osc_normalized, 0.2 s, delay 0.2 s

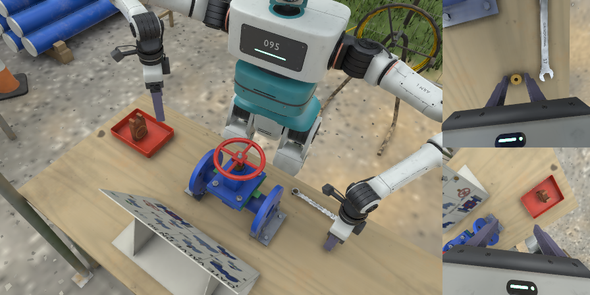R 394 -240 278, 0 0 -100, -77 -64 0, 100. L 398 386 16, 0 0 -100, -99 17 0, 46. Base. Camera 931 265 962, -55 -29 -78, -50 87 3

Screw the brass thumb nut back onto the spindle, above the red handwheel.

[0.000, 0.000, 0.000, 0.000, 0.000, 0.000, -0.56, 0.000, 0.001, -0.003, 0.005, 0.003, 0.005, 0.91, 0.000, 0.000, 0.000]
